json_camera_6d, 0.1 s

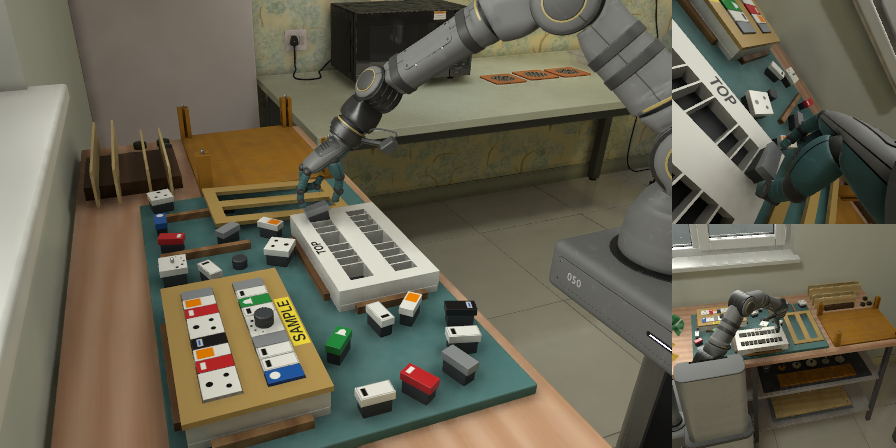R -30 -43 1009, -3 82 57, -94 17 -30, 31, tips 13 9 104, 13 69 105, 5 36 62. Base. Camera 1321, 0 -89 -46
{"arm": {"position": [-0.030, -0.043, 1.009], "rotation": [0.339, 0.547, -0.765, -0.940, 0.170, -0.296], "gripper": 0.031, "thumb": [0.013, 0.009, 0.104], "index": [0.013, 0.069, 0.105], "middle": [0.005, 0.036, 0.062]}, "base": [0.000, 0.000, 0.000]}

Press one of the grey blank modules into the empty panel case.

{"arm": {"position": [-0.029, -0.046, 1.007], "rotation": [0.342, 0.447, -0.827, -0.940, 0.164, -0.300], "gripper": 0.031, "thumb": [0.012, 0.010, 0.104], "index": [0.013, 0.068, 0.105], "middle": [0.005, 0.036, 0.062]}, "base": [0.000, 0.000, 0.000]}
